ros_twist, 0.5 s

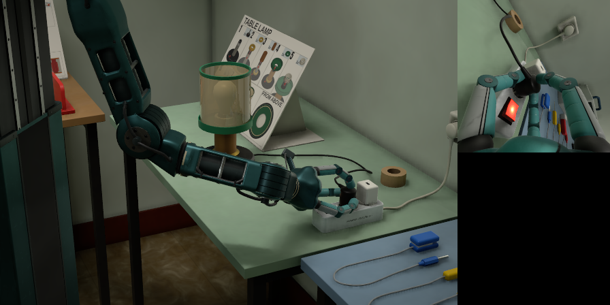R 538 247 875, 72 65 -24, 67 -56 50, 29, tips 0 -26 152, 11 7 151, -25 15 152. Base. Camera 777 -1230 1605, -30 87 -40, 95 32 0

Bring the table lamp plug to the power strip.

twist: {linear: {x: -0.002, y: 0.000, z: -0.022}, angular: {x: 0.00, y: 0.00, z: 0.00}}
gripper: {position: 0.014}
thumb: {thumb_x: 0.000, thumb_y: 0.000, thumb_z: 0.000}
index: {index_x: 0.000, index_y: 0.000, index_z: 0.000}
middle: {middle_x: 0.000, middle_y: 0.000, middle_z: 0.000}
cmd_vel: {linear: {x: 0.000, y: 0.000}, angular: {z: 0.000}}
